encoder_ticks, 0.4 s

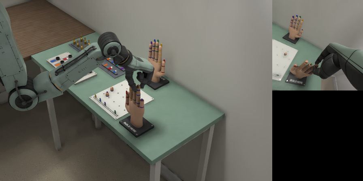R joints 8 0 120 7 -84 -9, 554 -19 216, 1 0 -100, 100 6 1, 5, tips 20 37 148, 22 70 151, 8 53 76, -13 51 67. Torso joints 760. Base. Camera 75 -1067 1066, 32 73 -60, 91 -41 0
2134,2054,3417,2124,1092,1941,5,20,37,148,22,70,151,8,53,76,-13,51,67,760,0,0,2048

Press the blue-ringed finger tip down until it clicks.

2134,2054,3417,2124,1092,1941,14,19,30,148,20,79,150,8,53,80,-13,50,71,760,0,0,2048
